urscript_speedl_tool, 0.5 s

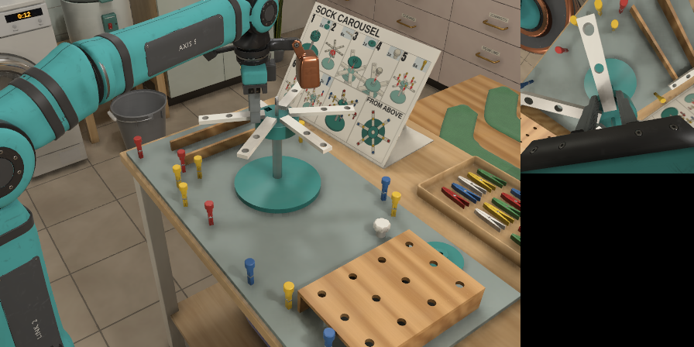R -28 593 989, 0 100 0, -9 0 100, 32. Camera 807, -2 61 79, 100 3 0

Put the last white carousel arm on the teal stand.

speedl(in_tool([-0.003, 0.026, -0.053, 0.00, 0.02, -0.18]), a=5)
rq_move(181)
